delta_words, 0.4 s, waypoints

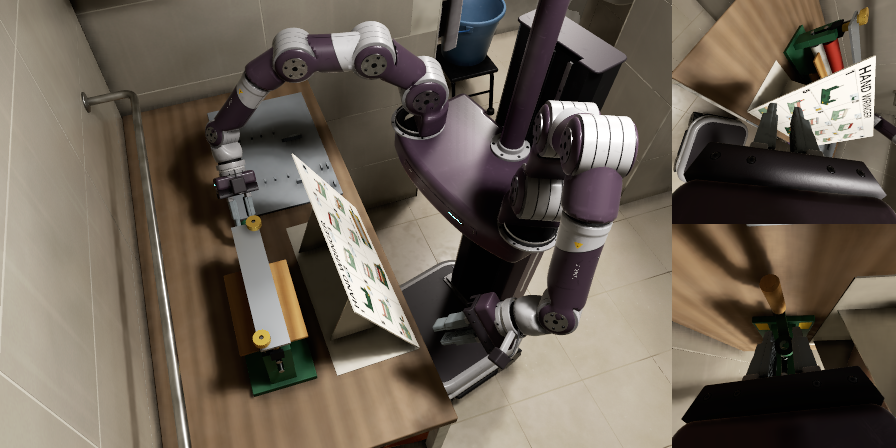R -253 1085 826, 19 72 -66, 91 11 39, 25. L 175 971 476, -73 66 16, -49 -68 55, 22. Base. Camera 1170, -2 80 60, 100 3 0

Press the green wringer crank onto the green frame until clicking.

R left 1 down 3 near 23 tipaway 1 cw 6 tipright 6 close 11 L right 0 B500500500
